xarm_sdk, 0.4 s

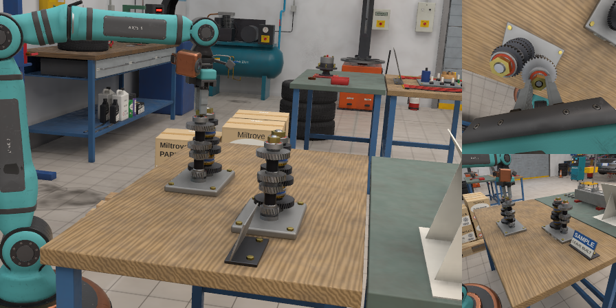R 509 219 238, 0 0 -100, 60 -80 0, 26. Base. Camera 983 -1557 536, -20 95 -23, 97 22 5
arm.set_servo_cartesian([508.6, 219.1, 237.8, 179.7, -0.1, 37.2])
arm.set_gripper_position(202)
base.move(0.0, 0.0, 0.0)

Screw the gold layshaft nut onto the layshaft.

arm.set_servo_cartesian([508.7, 217.8, 235.6, 179.7, 0.0, 37.2])
arm.set_gripper_position(349)
